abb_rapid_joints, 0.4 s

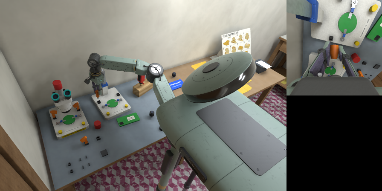R joints 16 109 -90 74 -72 95 -48, 779 229 150, 0 0 -100, -96 -29 0, 22. Torso joints 621. Base. Camera -162 492 1036, 60 -40 -69, -50 -86 6
MoveAbsJ [15.9,108.7,-90.3,73.8,-71.9,94.7,-48.3], vmax, fine, tool0;
g_MoveTo 22.0;
Set_torso [620.7];
Set_base [0.0,0.0,0.0];

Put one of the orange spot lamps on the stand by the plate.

MoveAbsJ [15.8,107.1,-93.1,72.5,-72.8,92.3,-37.1], vmax, fine, tool0;
g_MoveTo 0.2;
Set_base [0.1,0.0,0.0];
